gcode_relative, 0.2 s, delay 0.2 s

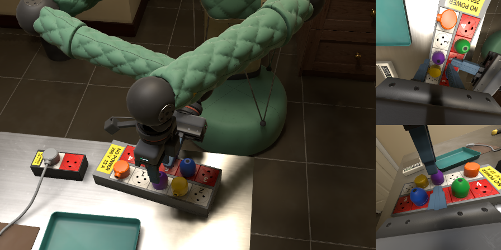R 884 -291 53, 87 -35 -33, -38 -93 -1, 0. L 933 -309 100, 0 0 -100, -93 37 0, 43. Camera 1450 -252 836, -65 1 -76, 4 100 -2

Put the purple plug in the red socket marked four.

T1 G91 G1 X-0.3 Y-0.6 Z0.1
T2 G91 G1 X-0.1 Y-0.3 Z0.0
